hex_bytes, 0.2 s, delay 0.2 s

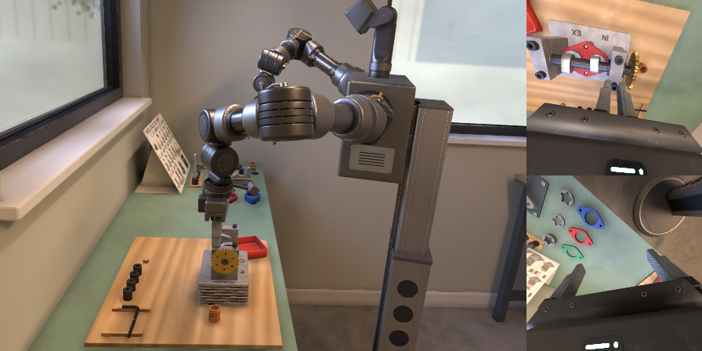R 14 387 1688, 0 100 0, 81 0 -59, 110. L -84 495 1017, 0 100 0, -2 0 -100, 11. Base. Camera 1533, 2 30 95, 100 -6 0

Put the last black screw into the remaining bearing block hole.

8008008008008008000007F3801806803802982FFF800800800
